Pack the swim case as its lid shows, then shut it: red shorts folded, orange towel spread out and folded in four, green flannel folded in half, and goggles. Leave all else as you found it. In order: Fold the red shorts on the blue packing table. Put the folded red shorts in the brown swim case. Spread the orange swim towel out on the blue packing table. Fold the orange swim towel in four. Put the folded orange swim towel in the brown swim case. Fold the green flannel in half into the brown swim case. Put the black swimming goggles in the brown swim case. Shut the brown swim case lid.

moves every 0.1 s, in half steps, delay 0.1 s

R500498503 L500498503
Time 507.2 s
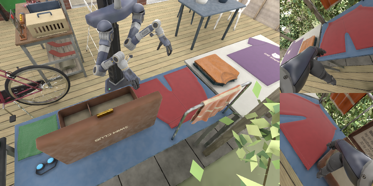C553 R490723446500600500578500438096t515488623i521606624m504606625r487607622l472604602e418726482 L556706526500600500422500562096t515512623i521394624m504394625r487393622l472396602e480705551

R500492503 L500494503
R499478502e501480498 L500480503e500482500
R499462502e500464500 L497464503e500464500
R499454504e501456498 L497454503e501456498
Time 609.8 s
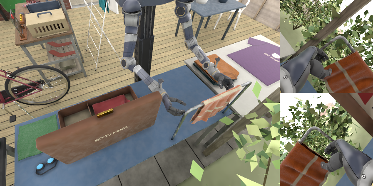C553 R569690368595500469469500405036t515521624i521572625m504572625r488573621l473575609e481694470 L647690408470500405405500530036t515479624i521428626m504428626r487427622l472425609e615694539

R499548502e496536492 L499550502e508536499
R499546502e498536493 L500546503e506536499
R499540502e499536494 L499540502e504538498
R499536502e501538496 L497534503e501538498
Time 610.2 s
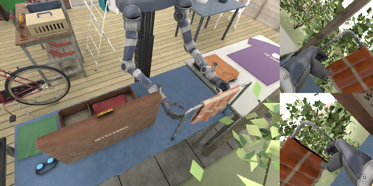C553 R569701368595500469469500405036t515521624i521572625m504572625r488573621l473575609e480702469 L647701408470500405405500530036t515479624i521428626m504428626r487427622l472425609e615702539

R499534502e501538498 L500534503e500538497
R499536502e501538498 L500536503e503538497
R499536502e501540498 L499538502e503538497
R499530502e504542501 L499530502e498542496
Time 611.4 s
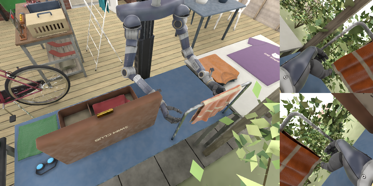C553 R569713368595500469469500405036t515521624i521572625m504572625r488573621l473575609e482715469 L647713408470500405405500530036t515479624i521428626m504428626r487427622l472425609e614715538

R534482484 L492488465
R534484484501498498500 L494488467
R529486487 L494488472501498498500
R520488491 L493490477
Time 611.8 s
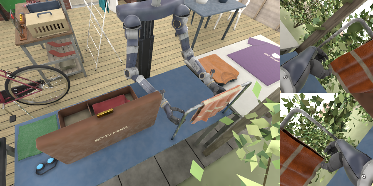C553 R577709364595500470470500405036t515521624i521572625m504572625r488573621l473575609e488713465 L646710400469500405405500531036t515479624i521428626m504428626r487427622l472425609e612715530

R517492495 L494494482
R514494499 L499494486
R513496500 L499496489
R510496500 L498496490
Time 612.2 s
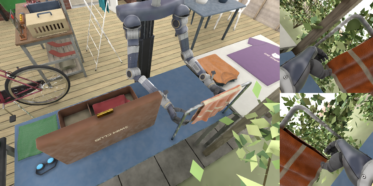C553 R580708363595500470470500405036t515521624i521572625m504572625r488573621l473575609e492712464 L645709396470501405405500530036t515479624i521428626m504428626r487427622l472425609e611714526

R507496501 L496498492
R504496501 L498498493
hold
hold
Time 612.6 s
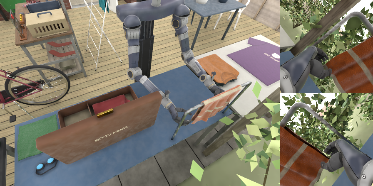C553 R582707362595500470470500405036t515521624i521572625m504572625r488573621l473575609e493712463 L645709394470501405405500530036t515479624i521428626m504428626r487427622l472425609e611713524

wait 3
R499496504
hold
hold
R500492503 L499492502
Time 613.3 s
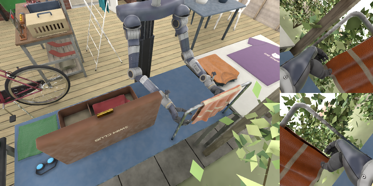C553 R582707362595500470470500405036t515521624i521572625m504572625r488573621l473575609e494712464 L645709394470501405405500530036t515479624i521428626m504428626r487427622l472425609e611713524

R499462502 L497458500
R497430500e558506527 L496424502
R496420502e559500519 L497414503
R494422501e548494508 L499418504
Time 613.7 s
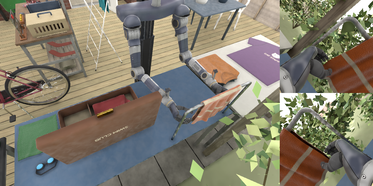C553 R582697362596500470470500404036t515521624i521572625m504572625r488573621l473575609e504714469 L644698394470501405405500530036t515479624i521428626m504428626r487427622l472425609e602714519

R496428499500502500500 L500422503
R497434497 L502428501
R498442499 L500436500
R497448500 L499444502497502500500
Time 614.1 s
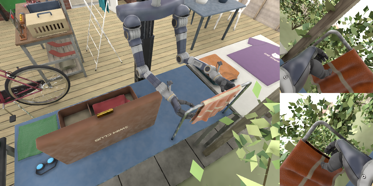C553 R581682361595500470470500405036t515521624i521572625m504572625r488573621l473575609e511711468 L645682394470501405405500530036t515479624i521428626m504428626r487427622l472425609e599712513

R499454502 L496452502
R499464502 L499460502500500500500
R502472501 L497472500
R500482500 L497480500
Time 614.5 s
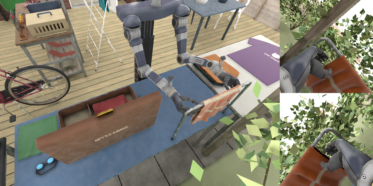C553 R581673361595500470470500405036t515521624i521572625m504572625r488573621l473575609e514709467 L645672394469500405405500531036t515479624i521428626m504428626r487427622l472425609e599710510

R503490503 L493488499
R506492505 L488494496
R511494509 L485496493
R514496509 L482496493
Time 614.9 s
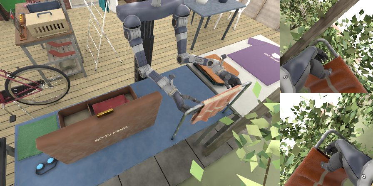C553 R582671361595500470470500405036t515521624i521572625m504572625r488573621l473575609e515708467 L643670393469500405405500531036t515479624i521428626m504428626r487427622l472425609e598709508

R514498509 L482498493
R512500507 L484498495
R514500509 L484500495
R514498509 L485500493
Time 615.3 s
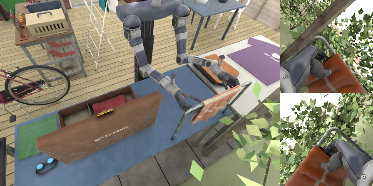C553 R586671363595500470470500405036t515521624i521572625m504572625r488573621l473575609e517708468 L639670391469500405405500531036t515479624i521428626m504428626r487427622l472425609e595709507

R512498510 L487500494
R514500511 L485498496
R515502510 L487498497
R514502509 L488500496
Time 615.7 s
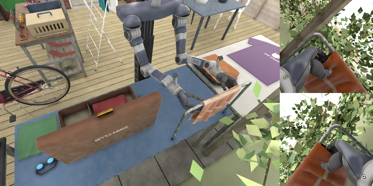C553 R589671365595500470470500405036t515521624i521572625m504572625r488573621l473575609e519708469 L636670389469500405405500531036t515479624i521428626m504428626r487427622l472425609e594709506

R509498508 L491500498
R502498504
hold
hold
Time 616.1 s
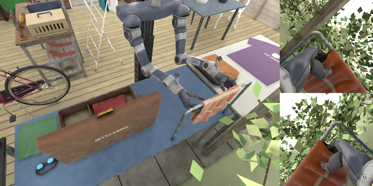C553 R591672365595500470470500405036t515521624i521572625m504572625r488573621l473575609e520708470 L635670388469500405405500531036t515479624i521428626m504428626r487427622l472425609e593709506

L499498502
hold
hold
hold
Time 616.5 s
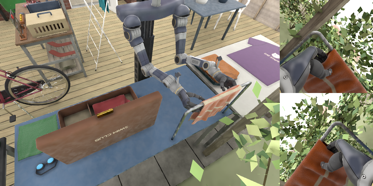C553 R591672365595500470470500405036t515521624i521572625m504572625r488573621l473575609e520708470 L635670388469500405405500531036t515479624i521428626m504428626r487427622l472425609e593709506

hold
hold
hold
hold
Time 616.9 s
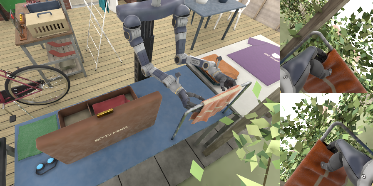C553 R591672365595500470470500405036t515521624i521572625m504572625r488573621l473575609e520708470 L635670388469500405405500531036t515479624i521428626m504428626r487427622l472425609e593709506

hold
hold
hold
hold
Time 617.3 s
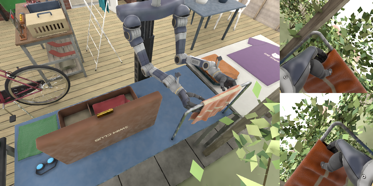C553 R591672365595500470470500405036t515521624i521572625m504572625r488573621l473575609e520708470 L635670388469500405405500531036t515479624i521428626m504428626r487427622l472425609e593709506

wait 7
R499506502 L509498508
R497514503 L521500512
R499520504 L523500513
R499522504499500502500 L518500512
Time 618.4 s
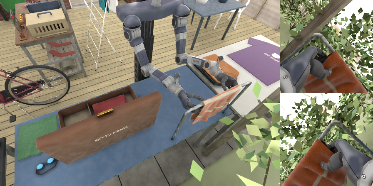C553 R591675366595500470470500405036t515521624i521572625m504572625r488573621l473575609e519709470 L639671390469500405405500531036t515479624i521428626m504428626r487427622l472425609e595709507

R498524506 L515500510
R498528506 L514500509
R498532506 L509500505
R498532506 L507500503
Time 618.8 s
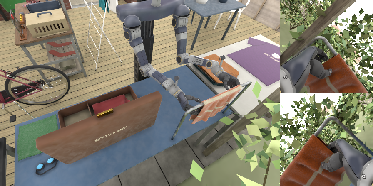C553 R591681366595500470470499405036t515521624i521572625m504572625r488573621l473575609e517711472 L642671391469500405405500531036t515479624i521428626m504428626r487427622l472425609e598709508

R497538507 L503500503
R497546507 L500502500
R497552507 L498502499
R497554510 L500502500
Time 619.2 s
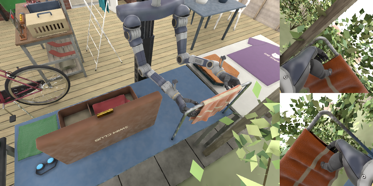C553 R590691367595500470470500405036t515521624i521572625m504572625r488573621l473575609e513713474 L643672391469500405405500531036t515479624i521428626m504428626r487427622l472425609e598709508

R497552510 L500502500
R495548509 L499502502
R495542509 L494502501
R497534507 L493502499
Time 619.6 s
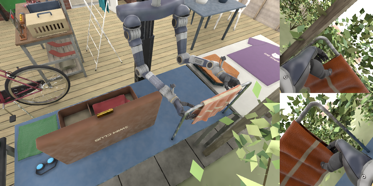C553 R590703369595500470470500405036t515521624i521572625m504572625r488573621l473575609e507715475 L643673391469500405405500531036t515479624i521428626m504428626r487427622l472425609e598709508

R498530506 L490502497
R499530507 L485500496
R497526507 L482500493
R495522506 L481500492
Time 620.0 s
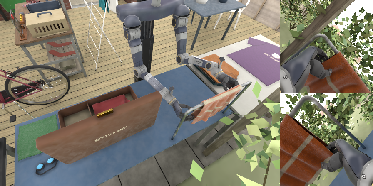C553 R589710370595500470470500405036t515521624i521572625m504572625r488573621l473575609e504716474 L640673389469500405405500531036t515479624i521428626m504428626r487427622l472425609e596709507

R498518506 L476500491
R499514504 L476500491
R499506504 L485500496
L494500501
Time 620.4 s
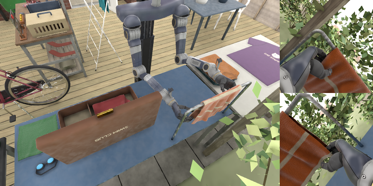C553 R589713371595500470470500405036t515521624i521572625m504572625r488573621l473575609e502716474 L636674387469500405405500531036t515479624i521428626m504428626r487427622l472425609e593709506

R500498503
hold
L499498502
hold
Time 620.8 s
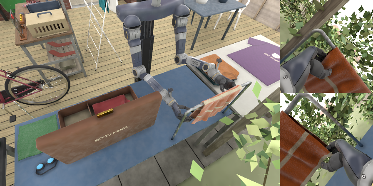C553 R589713371595500470470500405036t515521624i521572625m504572625r488573621l473575609e502716474 L636674387469500405405500531036t515479624i521428626m504428626r487427622l472425609e593709506

hold
hold
hold
hold
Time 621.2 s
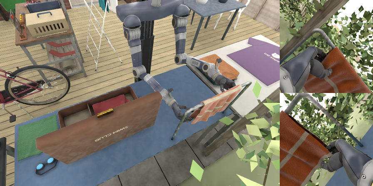C553 R589713371595500470470500405036t515521624i521572625m504572625r488573621l473575609e502716474 L636674387469500405405500531036t515479624i521428626m504428626r487427622l472425609e593709506

hold
hold
hold
hold
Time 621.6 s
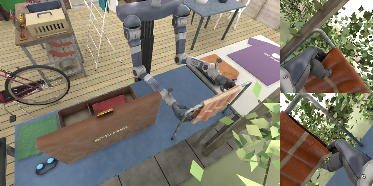C553 R589713371595500470470500405036t515521624i521572625m504572625r488573621l473575609e502716474 L636674387469500405405500531036t515479624i521428626m504428626r487427622l472425609e593709506

hold
R497500500t500505500i500496500m500496500r500495500l500496500 L512498510e516500505
R498502499 L526498519e525502510
R500502497i500496500m500496500r500495500l500496500 L530500520e522502510
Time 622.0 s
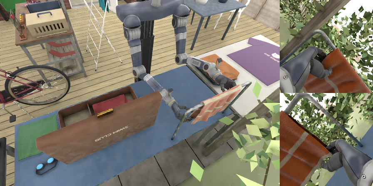C553 R589713370595500470470500405030t515525624i521569625m504569625r488569621l473572609e502716473 L639673389470500405405500530036t515479624i521428626m504428626r487427622l472425609e596709508

R500502497t500504500i500496500m500496500r500495500l500495500 L526500519500498500500e518502510
R497500497t500504500i500496500m500496500r500495500 L520500516e514502509
R496498499t500504500i500496500m500496500r500495500l500495500 L513502513
R497498497t500504500i500496500m500496500r500495500l500495500 L507504511
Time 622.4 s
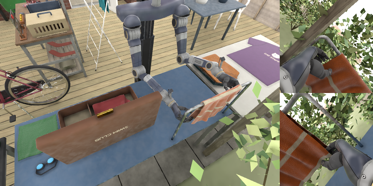C553 R588714369595500470470500405020t515529624i521564625m504564625r488563621l473567609e501716472 L644674392470500404404500530036t515479624i521428626m504428626r487427622l472425609e599710510

Rt500504500i500496500m500496500r500495500l500495500 L504508508
R498498499t500504500i500495500m500496500r500495500l500495500 L502518507
R497500497t500504500i500495500m500496500r500495500l500495500 L501528508
Rt500504500i500495500m500496500r500495500l500494500 L500536510
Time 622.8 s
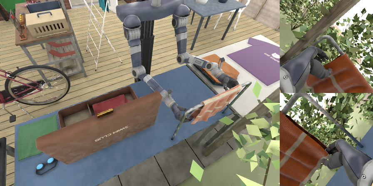C553 R588714368595500470470500405010t515534624i521559625m504560625r488557622l472560609e501715471 L645679393470500404404500530036t515479624i521428626m504428626r487427622l472425609e599711512

R498498499t500504500i500495500m500496500r500495500l500494500 L498542509
R498496499t500504500i500495500m500495500r500495500l500494500 L498550509
R498498499t500504500i500495500m500495500r500495500l500494500 L499556507
R498498499t500505500i500494500m500495500r500495500l500494500 L497564507
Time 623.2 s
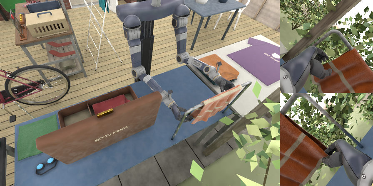C553 R588714368595500470470500405001t515537625i521554626m504554625r488551622l472553610e501715470 L644690395470500404404500530036t515479624i521428626m504428626r487427622l472425609e600714518

R497498497t500505500i500494499m500495500r500496500 L497566510
Rt500507499i500493498m500495500 L497570510
R497498500i500496499m500499500 L497568507
Rt502521492i498488495m501495497 L498546506
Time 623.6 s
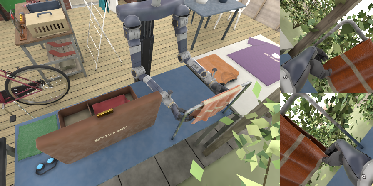C553 R588714367595500470470500405000t515538626i522552626m504550626r488547622l472549610e500715470 L644705396470500404404500530036t515479624i521428626m504428626r487427622l472425609e606715525

Rt504536483i497479491m501491495 L499514504
R499498502t506545473i497473486m501488493
hold
hold
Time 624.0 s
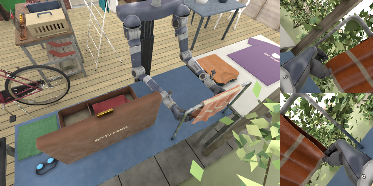C553 R588714367595500470470500405000t515541625i521552626m504550625r488547622l472549610e500715469 L644707397471500404404500529036t515479624i521428626m504428626r487427622l472425609e608715526

hold
hold
L496496502
hold
hold
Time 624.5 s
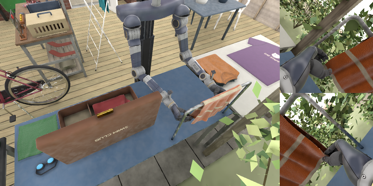C553 R588714367595500470470500405000t515541625i521552626m504550625r488547622l472549610e500715469 L644707397470500404404500530036t515479624i521428626m504428626r487427622l472425609e607715526

hold
R493496512
R484494523501500498500
R480492528
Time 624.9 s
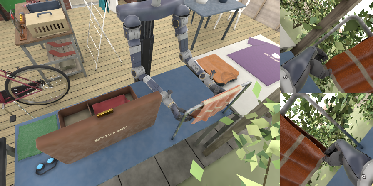C553 R587714368595500470470500405000t515541625i521552626m504550625r488547622l472549610e499716472 L644707396470500404404500530036t515479624i521428626m504428626r487427622l472425609e607715526

R480492525
R483492525
R483492525
R481494526
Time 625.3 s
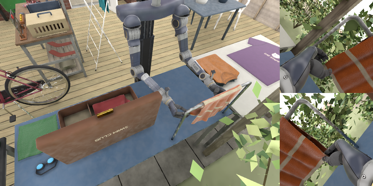C553 R582712374595500470470500405000t515541625i521552626m504550625r488547622l472549610e497719478 L644707397470500404404500530036t515479624i521428626m504428626r487427622l472425609e608715526

R480494525
R481492526
R484492523
R490496515
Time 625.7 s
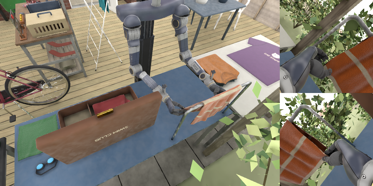C553 R578711379595500469469500405000t515541625i521552626m504550625r488547622l472549610e494721484 L644707397470500404404500530036t515479624i521428626m504428626r487427622l472425609e608715526

hold
hold
hold
hold
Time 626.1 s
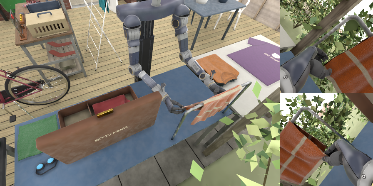C553 R578711380595500470470500405000t515541625i521552626m504550625r488547622l472549610e494721485 L644707397470500404404500530036t515479624i521428626m504428626r487427622l472425609e608715526

hold
hold
hold
R499498502
